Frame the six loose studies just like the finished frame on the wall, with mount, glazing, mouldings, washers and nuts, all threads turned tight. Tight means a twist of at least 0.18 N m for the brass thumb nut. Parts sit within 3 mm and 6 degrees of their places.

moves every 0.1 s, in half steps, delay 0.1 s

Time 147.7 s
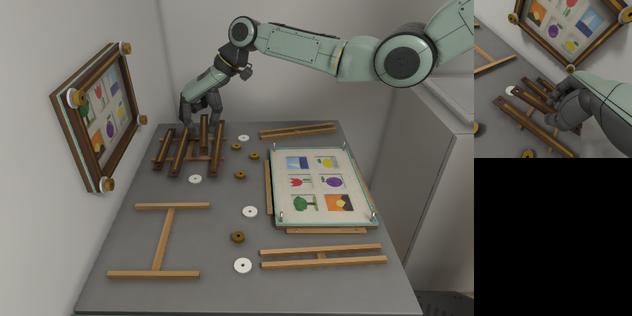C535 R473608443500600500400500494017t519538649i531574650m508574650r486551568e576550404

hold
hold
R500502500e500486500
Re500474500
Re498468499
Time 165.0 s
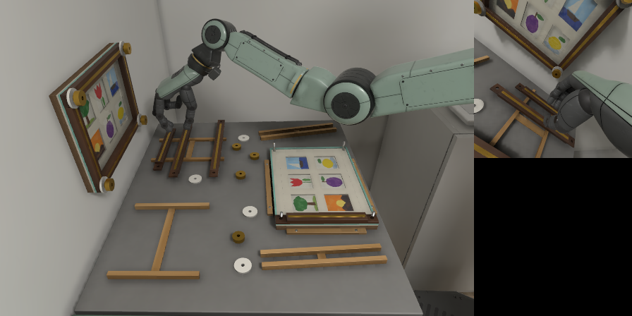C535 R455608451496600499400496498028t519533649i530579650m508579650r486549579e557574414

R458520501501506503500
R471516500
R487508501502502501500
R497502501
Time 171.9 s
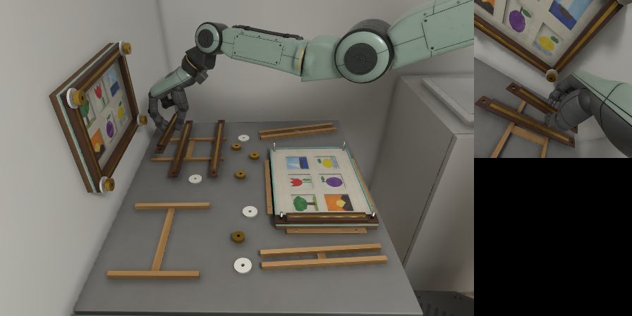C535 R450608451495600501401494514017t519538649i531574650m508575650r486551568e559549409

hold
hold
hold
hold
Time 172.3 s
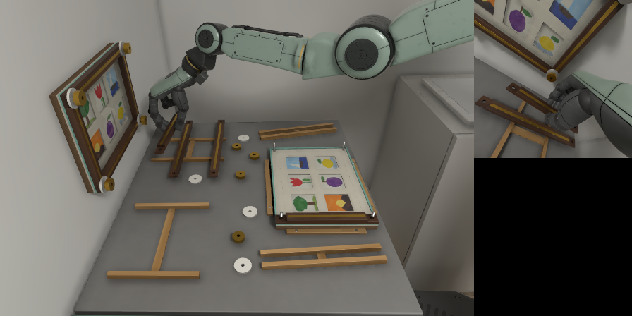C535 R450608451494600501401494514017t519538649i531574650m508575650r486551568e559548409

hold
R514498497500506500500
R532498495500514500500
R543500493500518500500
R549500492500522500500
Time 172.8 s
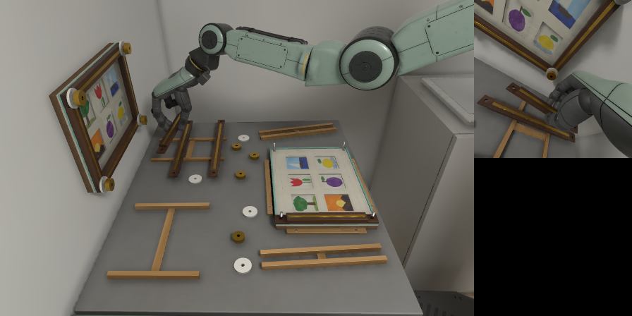C535 R452608451494600501402494517017t519538649i531574650m508575650r486551568e562555407

R553500492499524497500
R556500492499524497500
R563500492500528500500
R574500490500532500500
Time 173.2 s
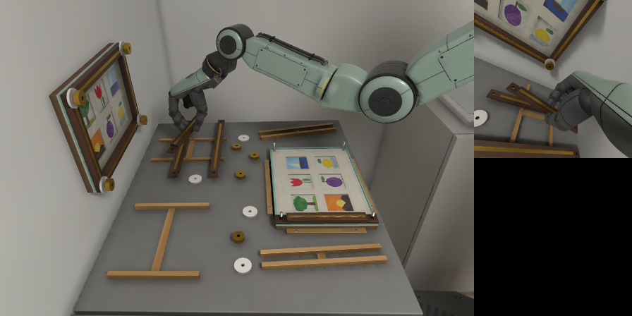C535 R465608449495600502407494536017t519538649i531574650m508575650r486551567e572569401

R583500488499536497500
R594500486499542497500
R607500485499548497500
R612500484499550497500
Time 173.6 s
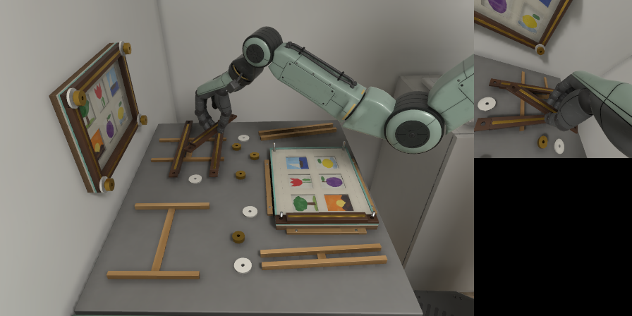C535 R483608446495600503420494560017t519538649i531574650m508575650r486551567e585582393

R612500484499550497500
R611502485499550497500
R611502485499550497500
R611500485498550496500
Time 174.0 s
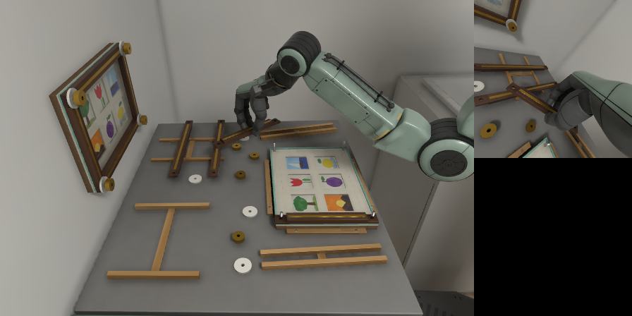C535 R505608443496600504445494583017t519538649i531574650m508575650r486551567e599592384

R611500485498550496500
R611506485499548497500
R604510485499546497500
R580512489499538497500
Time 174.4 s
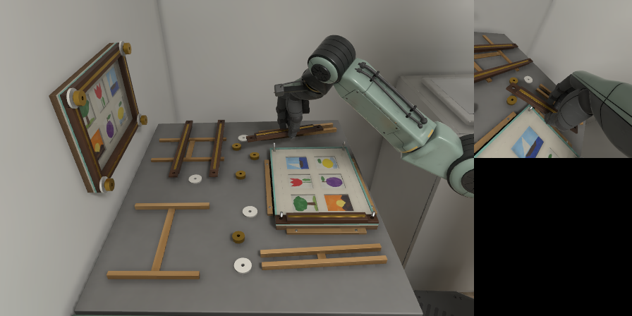C535 R533608439497600505484495599017t519538649i531574650m508575650r486551567e611597377

R553514492499526497500
R528512497498512496500
hold
hold
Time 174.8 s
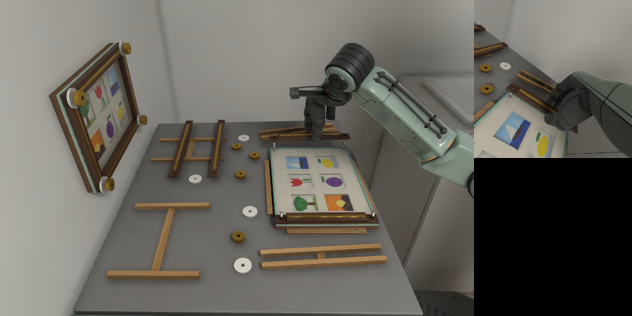C535 R546611437499600505504495600017t519538649i531574650m508575650r486551567e618599374

R497498501501500498500
hold
R500500500
hold
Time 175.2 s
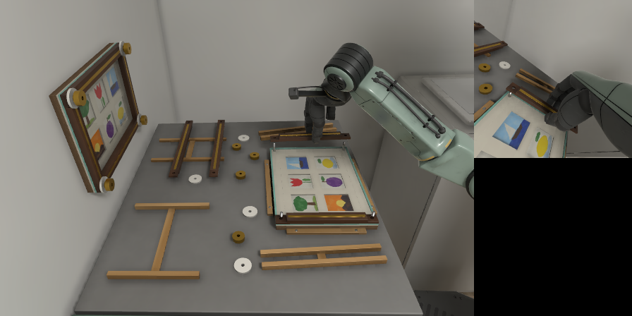C535 R546611437500600505504495600017t519538649i531574650m508575650r486551567e617598374

hold
R500504500
R500510500497502501500
R500514500
R500514500
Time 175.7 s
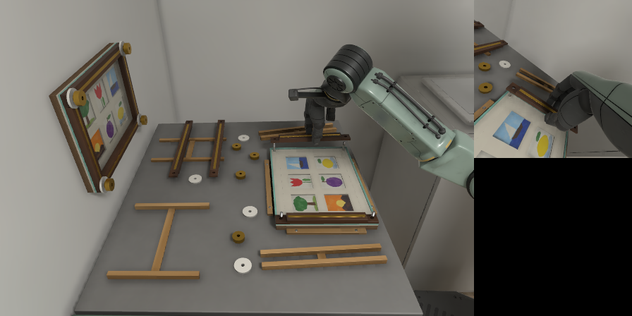C535 R546612437500600504505496600017t519538649i531574650m508575650r486551567e617599374

R500510500499500502500
R500506500
hold
hold
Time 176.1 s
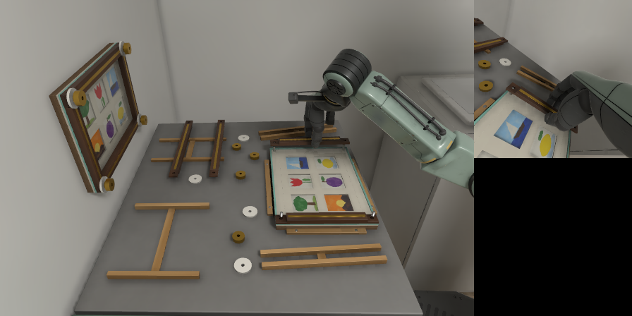C535 R546614437499600503505497600017t519538649i531574650m508575650r486551567e618599374

hold
R500502500
R500504500
R500508500
R500512500
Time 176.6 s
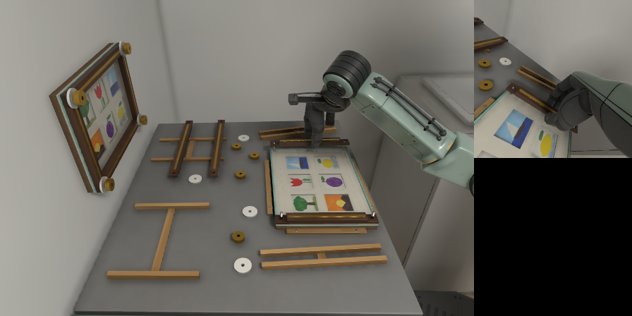C535 R546615437499600503505497600017t519538649i531574650m508575650r486551567e619599374

R500514500498502499500
R501512498
R500508500
R500506500
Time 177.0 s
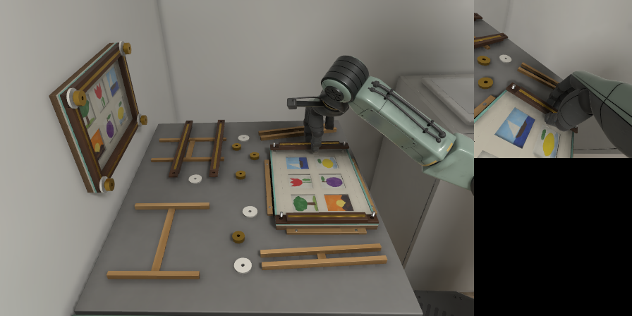C535 R546618437500600502506498600017t519538649i531574650m508575650r486551567e619599374

Rt503516495i499492497m500494498r500501500
hold
hold
Rt501508498i499496499m500497499
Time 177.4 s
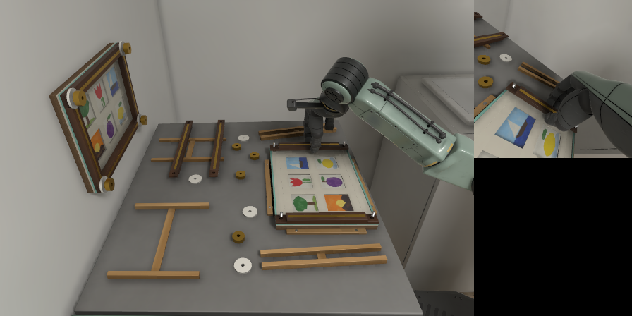C535 R546618437500600502506498600017t520539649i531574650m508575650r486552567e620599373

Rt499500500i500500501m500499500r500499500
Rt500499500i500501500m499500500
Rm500501500
Rt500499500i500501500
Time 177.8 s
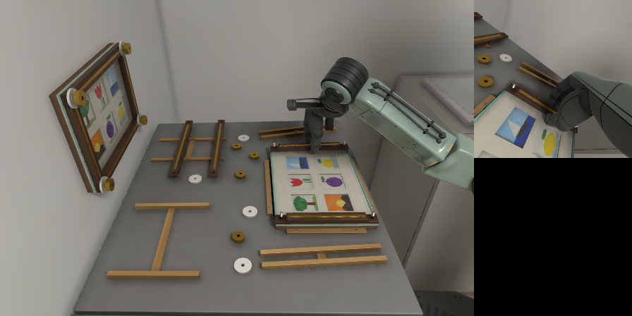C535 R546618437500600502506498600020t519537649i531575650m508575650r486551568e620599373

Ri500501500m500501500
Rt500496500i500504500m500504500
Ri500503500
Rm500502500r500499503
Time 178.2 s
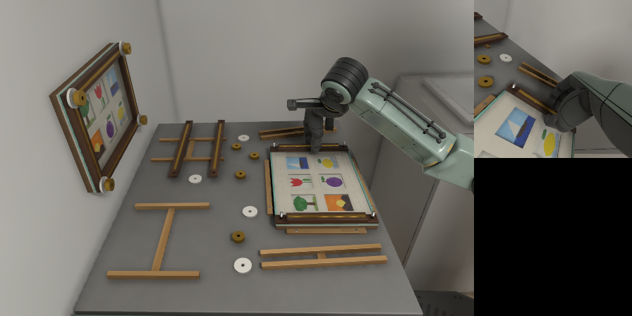C535 R546618437500600502506498600026t519534649i531578650m508579650r486551567e620599373

Rr500499506
Rr500497508
Rr500499507
Rr500500505
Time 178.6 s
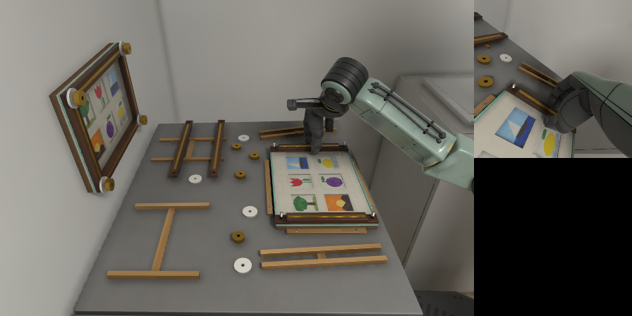C535 R546618437500600502506498600028t519532649i531579650m508580650r486548575e620599373

Rr500500503
Rr500500502
hold
R501500503r500500501
R499500504
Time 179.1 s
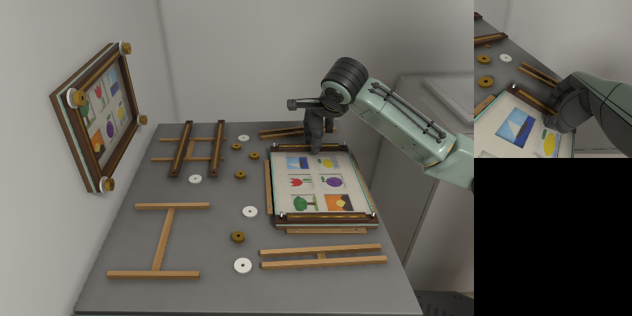C535 R546618437500600502506498600028t519532649i531579650m508580650r486548579e620599373

R500500507
R499498504
R501496498
R501496496t500501500
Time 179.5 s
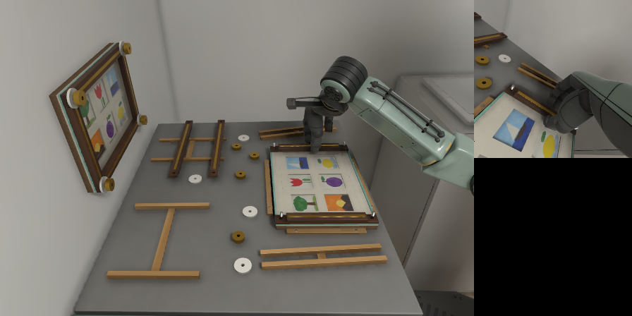C535 R546618438500600502506498600028t519532649i531579650m508580650r486548580e619599374

R499496494
R499496494
hold
hold
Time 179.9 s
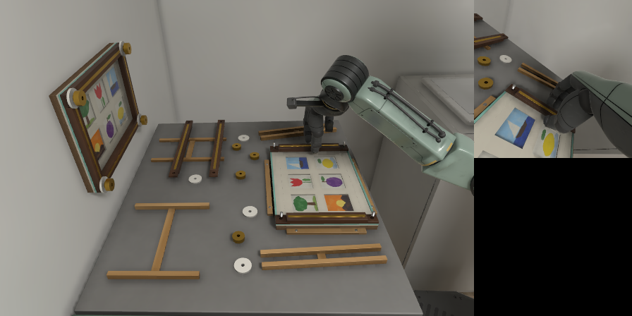C535 R546617437500600502506498600027t519533649i531579650m508580650r486548580e619599374

hold
R500490500m500499500
R499476502499498502500
R486462503499490502500
R471456504500480500500
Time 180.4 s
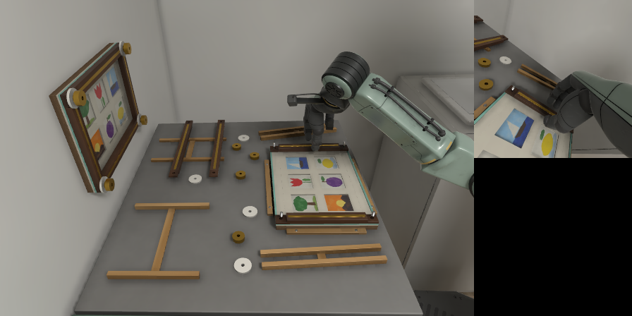C535 R545615437499600502505498600027t519533649i531579650m508579650r486548580e618599374

R448464509500464500500
R427478511498448499500
R416490514498440499500
R411496515500438500500
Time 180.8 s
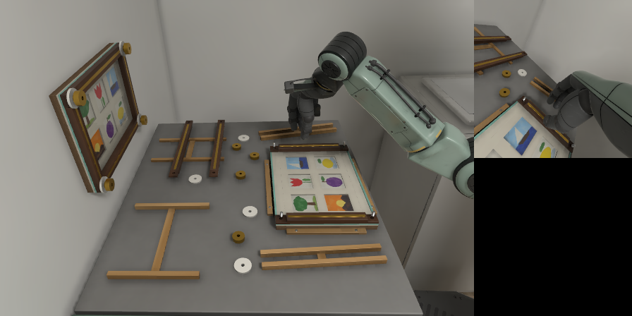C535 R537608438499600502484498599027t519533649i531579650m508579650r486548580e611597378

R409500514502436501500
R409500514499436502500
R411500515499436502500
R411500515499436502500
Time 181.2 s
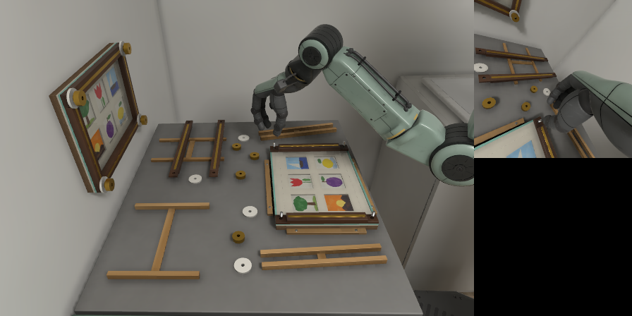C535 R515607442501600500435500576027t519533649i531579650m508579650r486548580e603593385

R409500514499438502500
R411502515501438503500
R419510513501442503500
R427518511498448503500
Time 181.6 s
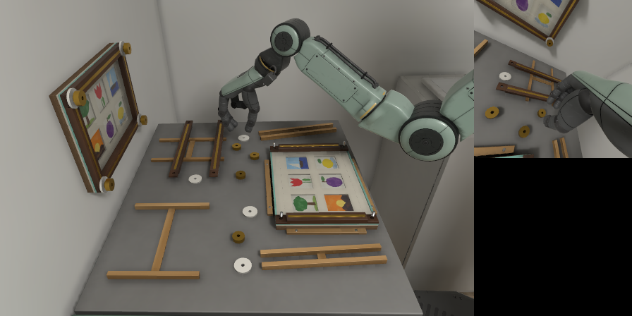C535 R497607445501600500410501543027t519533649i531579650m508579650r486548580e590584396

R441524509498460503500
R459528506501472503500
R477522502501484503500
hold
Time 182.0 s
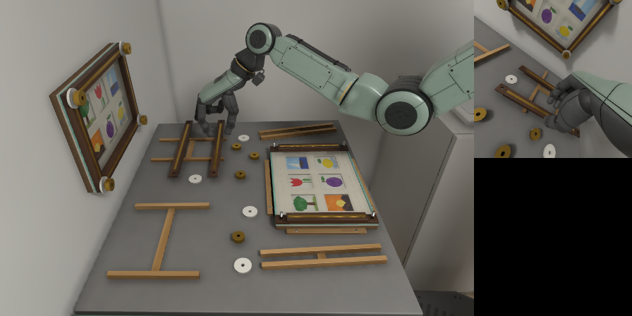C535 R482612448501600500400501506027t519533649i531579650m508579650r486548580e581575404

hold
R503512499
R501526498
R501536498
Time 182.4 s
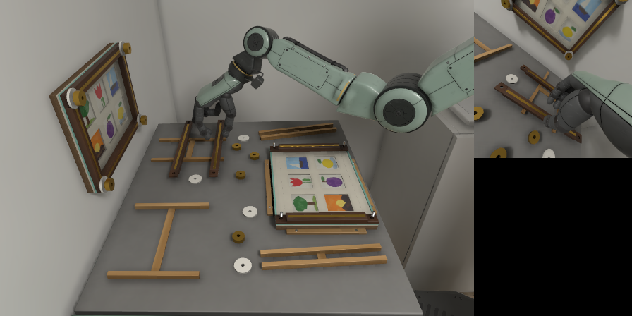C535 R481613447500600500400500504027t519533649i531579650m508579650r486548580e581575404

R500536500
R500528500
R500516500500500500500
hold
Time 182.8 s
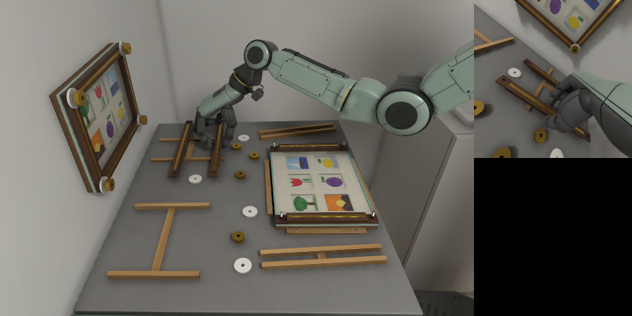C535 R481621447500600500400500504027t519533649i531579650m508579650r486548580e582576403

hold
hold
R500500500t500504500i500496500m500496500
Rt500506500i500494500m500494500
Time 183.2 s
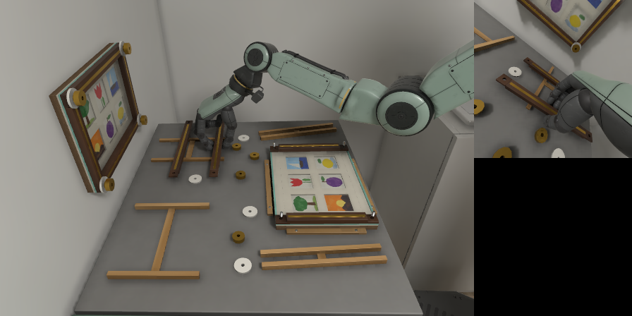C535 R481622447500600500400500504027t519533649i531579650m508579650r486548580e582576403

Rt500506500i500494500m500494500
Rt500501500i500494500m500499500
Rt501505498i499498499m500497498
Rt501512496i499496498m499495497r500501497
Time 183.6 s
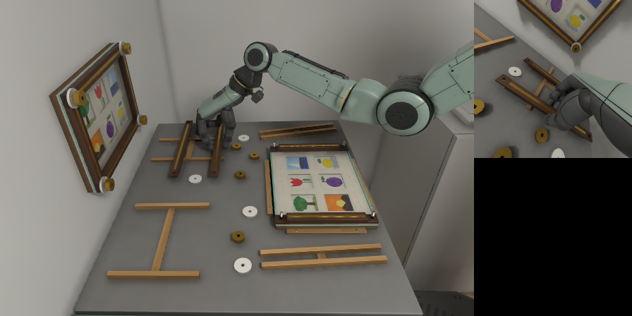C535 R481622447500600500400500504019t519536650i531574651m508575651r486548580e582576403

Rt502518495i499494498m499493497r500500496
Ri499492497m499493497
Rm500492497r500500497
Rr500500497
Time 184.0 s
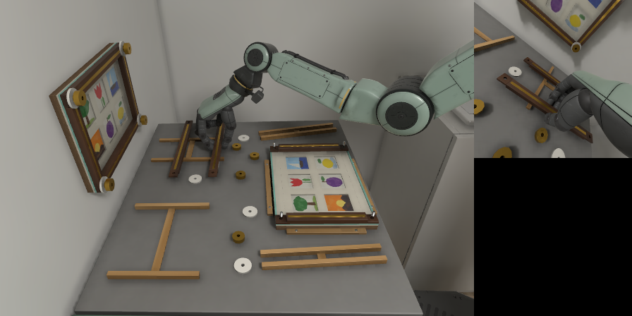C535 R481622447500600500400500504017t519538649i531574650m508574650r486548576e582576403

Rr500500497
Rr500501497
Rr500501497
R500496500
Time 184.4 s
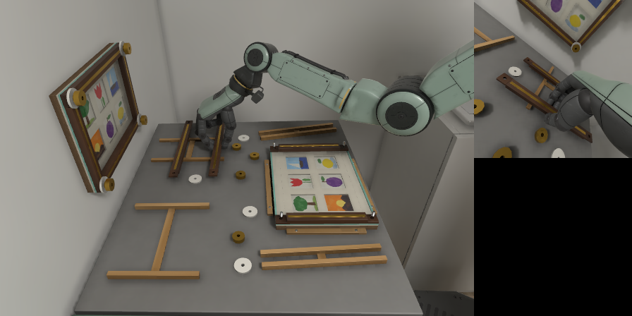C535 R481622447500600500400500504017t519538649i531574650m508574650r486549572e582576403

R500490500r500501497
R503476495
R511458488
R525448473r500502499
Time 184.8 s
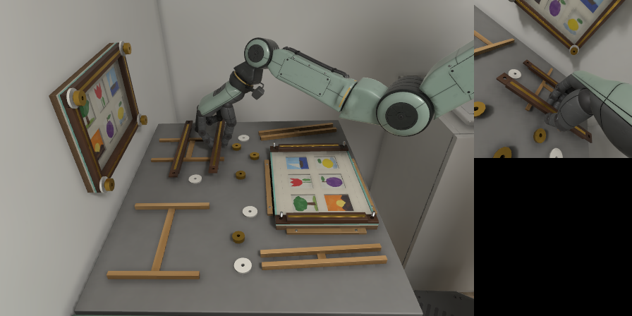C535 R482618447500600500400500504017t519538649i531574650m508574650r486550569e582576403

R542450456
R556462439
R567478425
R575492418
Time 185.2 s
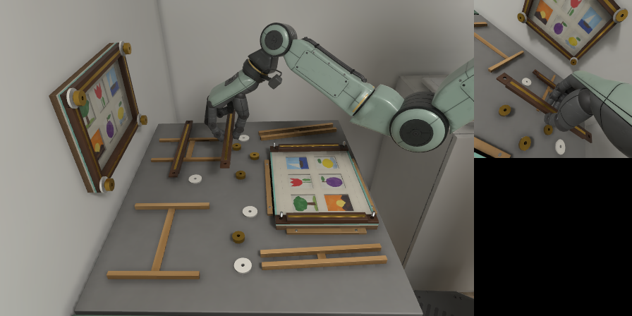C535 R490609438499600501400499504017t519538649i531574650m508574650r486552568e588582398

R580500414
R580504414
R579510415
R570514424
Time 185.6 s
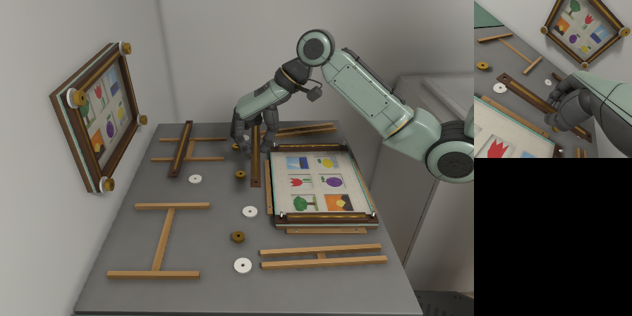C535 R508608417499600501400499504017t519538649i531574650m508574650r486552568e603593385

R552516444
R532514466
R513508485
hold
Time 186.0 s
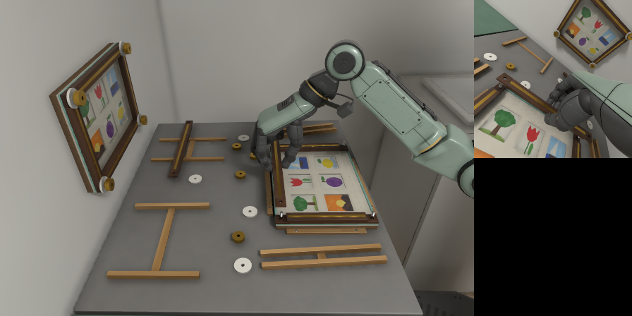C535 R518611406499600500400499504017t519538649i531574650m508574650r486552568e615598377

hold
hold
R500506500
R501514498501500498500
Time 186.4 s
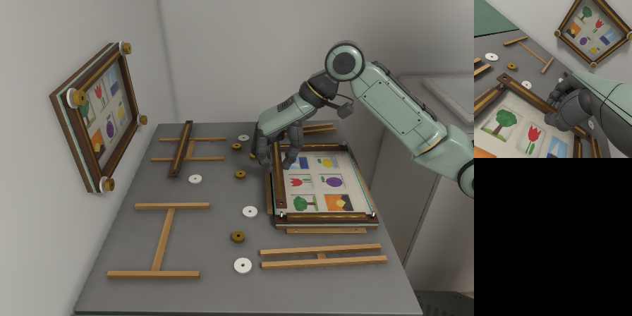C535 R518611406500600500400500504017t519538649i531574650m508574650r486552568e615598377

R501516498503498499500
R500514500
hold
Rt500516495i499493498m499493497
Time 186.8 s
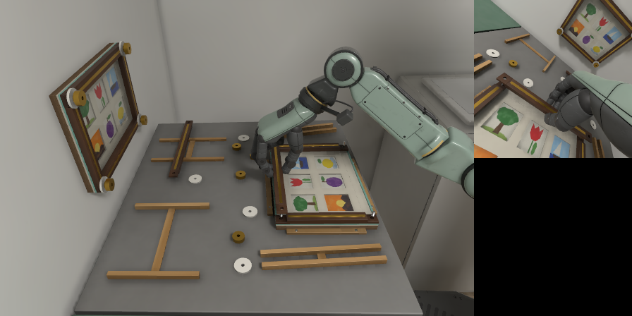C535 R518614406500600501400500503017t519538649i531574650m508574650r486552568e616598376

hold
hold
R500502500
R500504500
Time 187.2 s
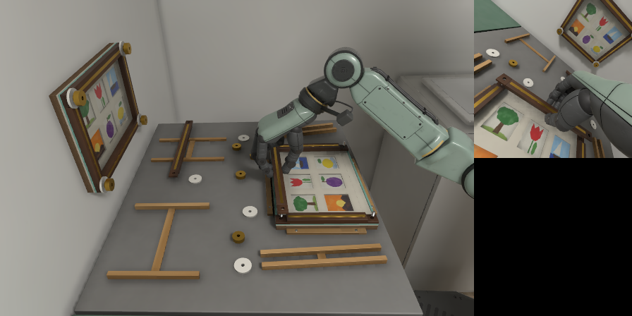C535 R518614406500600501400500503017t519538648i531574650m508574650r486552568e616598376

R500506500
R500506500
R500506500502502501500
R500506500
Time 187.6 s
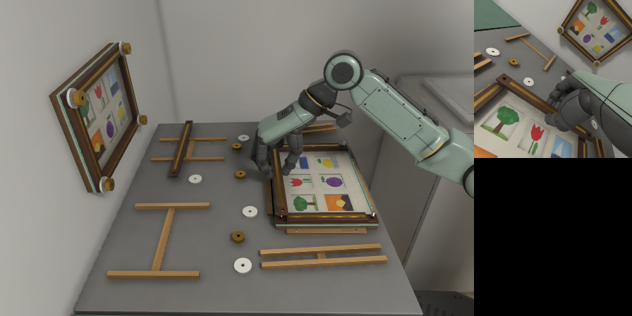C535 R518615406500600501400500503017t519538648i531574650m508574650r486552568e617598376

R501506498500500500500
hold
hold
R500500500
R500496500
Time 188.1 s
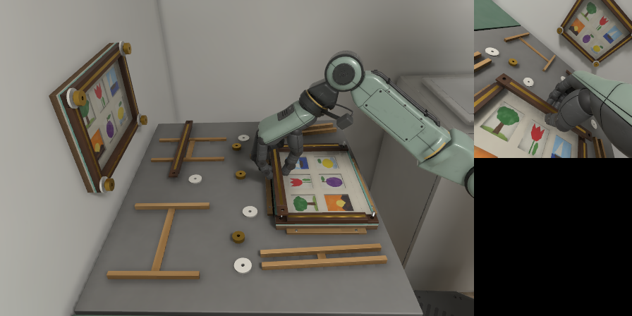C535 R518615406499600502400499504017t518538648i531574650m508574650r486552568e617598375

R500492500t502515496
R502490501
hold
R500498500
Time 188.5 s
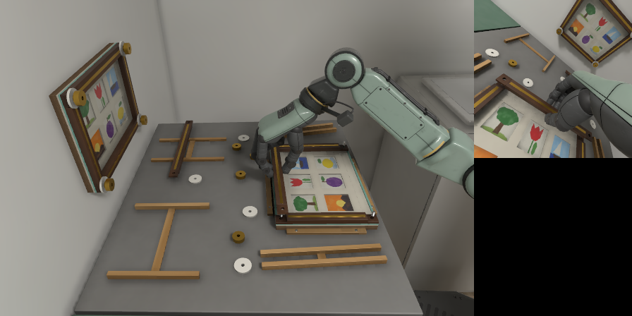C535 R518614406500600502400500504017t519538649i531574650m508574650r486552568e617598376

hold
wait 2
R500500500499502502500
hold
R501502498501502503500
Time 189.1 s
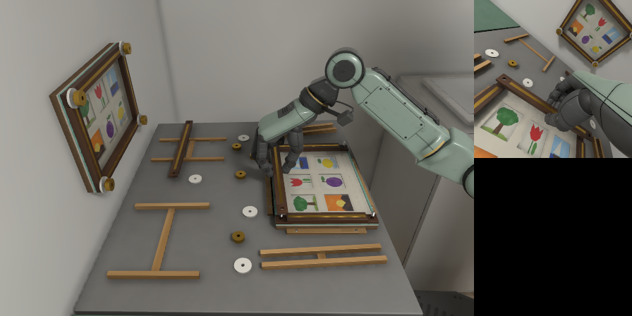C535 R518614406499600501400499504017t519538649i531574650m508574650r486552568e617598376

hold
hold
hold
R500502500
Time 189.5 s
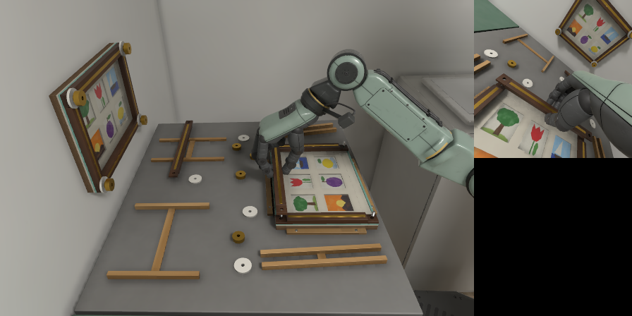C535 R518614405498600502400498505017t519538649i531574650m508574650r486552568e618599375

R500504500
R500506500
R500506500
R500506500
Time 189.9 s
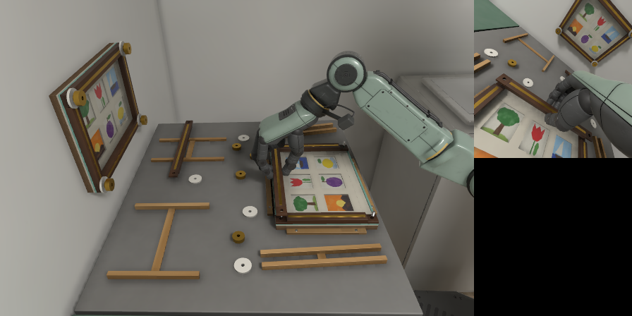C535 R518615405498600502400498505017t519538649i531574650m508574650r486552568e618599375

R500504500
hold
hold
R500502500
R497504501
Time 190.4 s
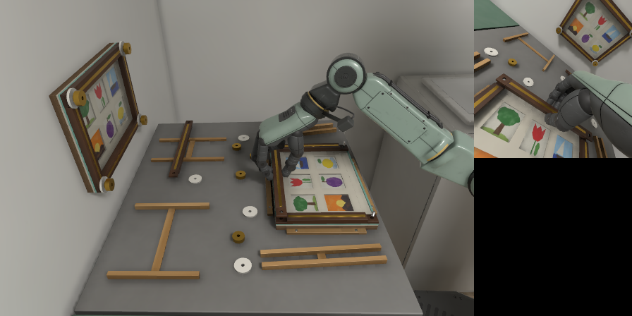C535 R518616405498600502400498505017t519538649i531574650m508574650r486552568e619599375

R497506501
R497508501
R497510501
R498510499
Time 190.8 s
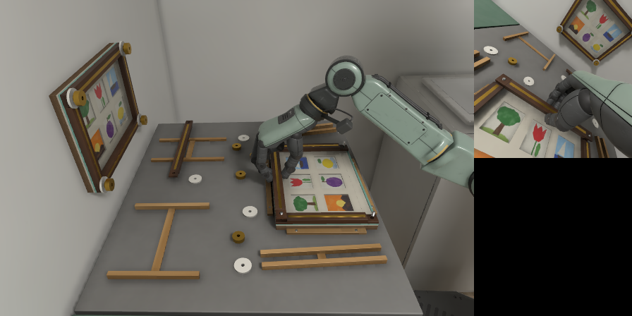C535 R518618405498600502400498505017t519538649i531574650m508574650r486552568e619599375

hold
R500504500
R502502501
hold
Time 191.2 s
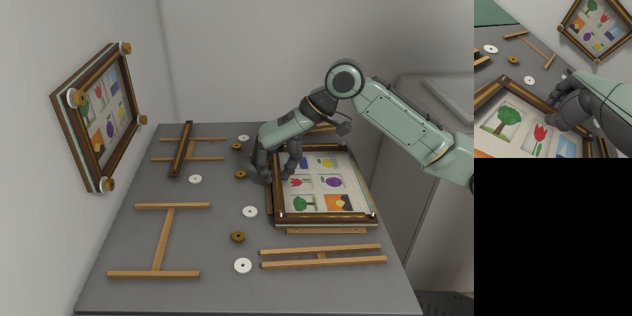C535 R518619405498600502400498505017t519538649i531574650m508574650r486552568e619599374

hold
Rt502512496i499494498m500495498
Rt501504499i500498499m500498499
Rt500499500i500501500m499500500
R501502498m500501500
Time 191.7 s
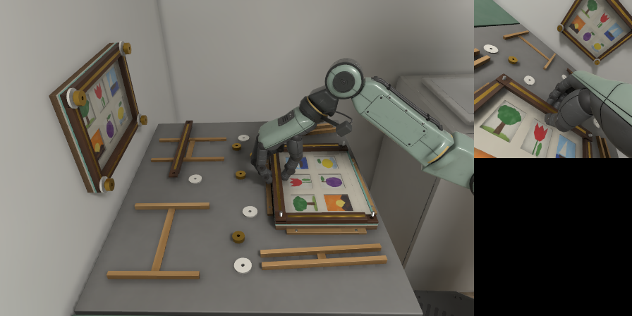C535 R518619406498600502400498505018t519538648i531574650m508575650r486552568e620599374

Rt500499500
Rt500498500i500501500m500501500
Rt500496500i500503500m500502500
Rt500495500i500504499m500504499
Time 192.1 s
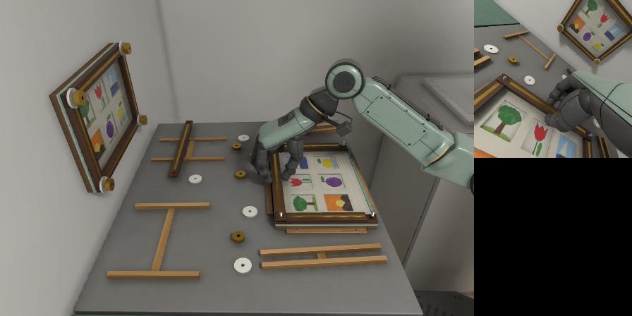C535 R518619405498600502400498505020t518537648i531576650m508576650r486552568e620599374

Rt500494501i500502500m500502500
Rm500501500
hold
Rt501496501
hold
Rt501497500
hold
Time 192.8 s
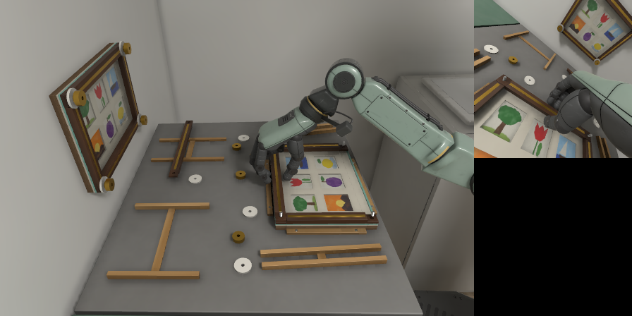C535 R518619405498600502400498505028t519532649i531579650m508579650r486552568e620599374

R500502500i500499500m500499500
R500492500
R499480502t500499501
R489464509t500502500r500498504
R474456517t500503500i500501500r500499506
